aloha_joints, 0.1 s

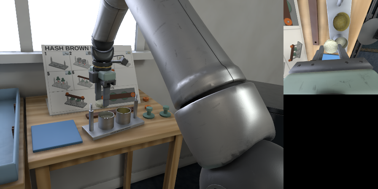R joints -7 44 -13 80 10 57 70, 648 -15 106, 0 0 -100, -98 -20 0, 48. Torso joints 473. Base. Camera -62 213 421, 82 -46 -36, -46 -88 8
[-0.115, 0.760, -0.222, 1.404, 0.182, 0.997, 1.227, 0.43, 0.473, 0.000, 0.000, 0.000]

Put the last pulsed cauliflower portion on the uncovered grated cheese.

[-0.047, 0.725, -0.229, 1.457, 0.180, 0.983, 1.148, 0.42, 0.472, 0.000, 0.000, 0.000]
